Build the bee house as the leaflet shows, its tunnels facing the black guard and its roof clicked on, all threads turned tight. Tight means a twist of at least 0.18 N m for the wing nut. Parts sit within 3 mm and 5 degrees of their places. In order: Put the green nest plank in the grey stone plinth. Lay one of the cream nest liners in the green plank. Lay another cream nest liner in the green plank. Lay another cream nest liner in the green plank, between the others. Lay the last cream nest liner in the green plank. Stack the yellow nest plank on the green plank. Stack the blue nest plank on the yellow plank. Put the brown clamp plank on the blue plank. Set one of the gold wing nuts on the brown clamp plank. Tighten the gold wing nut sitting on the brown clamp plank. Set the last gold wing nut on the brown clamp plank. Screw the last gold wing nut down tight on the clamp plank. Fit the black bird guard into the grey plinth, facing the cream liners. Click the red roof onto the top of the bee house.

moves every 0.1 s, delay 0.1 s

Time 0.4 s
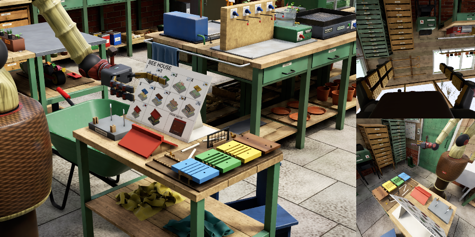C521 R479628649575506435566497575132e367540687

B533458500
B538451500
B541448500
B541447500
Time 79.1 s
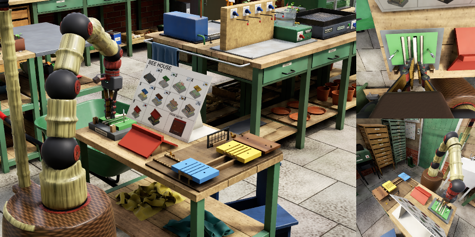C521 R425714815494600494568500427008e410598726

hold
hold
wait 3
R500498498
hold
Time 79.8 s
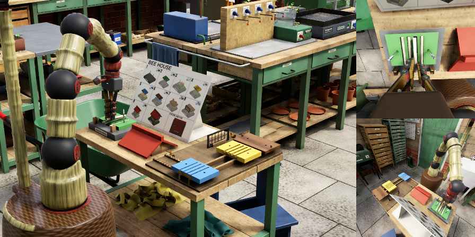C521 R425714814494600494568500427008e410599726

hold
hold
R500498499
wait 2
R501503498
R501507498
R502507499
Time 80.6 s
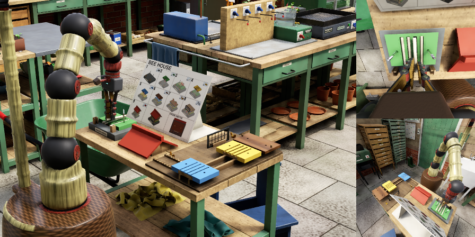C521 R426715814494600494568500427008e410599726

R502503500
hold
hold
R500498499
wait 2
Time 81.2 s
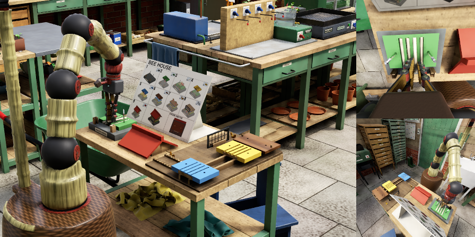C521 R426717815494600494568500427008e410600728

R500498499500500500507
hold
hold
hold
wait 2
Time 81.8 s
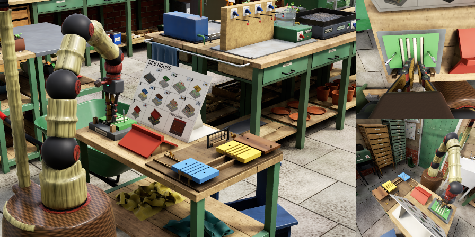C521 R426717815494600494568500427012e410600728

hold
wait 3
R501491497504502499540
R502485494508504498540
R507479484514506497540
